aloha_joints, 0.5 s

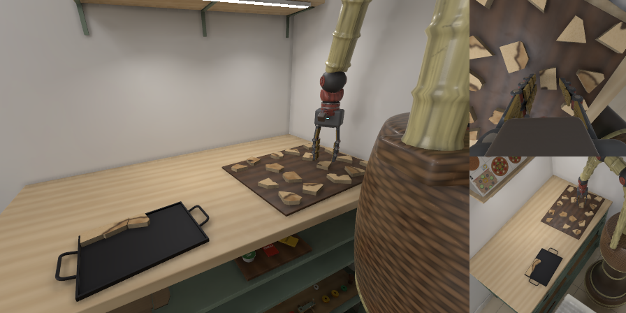R joints -3 34 37 87 0 21 40, 575 28 57, 0 0 -100, -61 -79 0, 54. Torso joints 410. Base. Camera -232 392 385, 93 -1 -36, -3 -100 -5
[-0.049, 0.597, 0.650, 1.527, 0.006, 0.361, 0.705, 0.41, 0.410, 0.000, 0.000, 0.000]

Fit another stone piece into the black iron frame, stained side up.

[-0.051, 0.627, 0.657, 1.508, 0.003, 0.343, 0.709, 0.41, 0.410, 0.000, 0.000, 0.000]
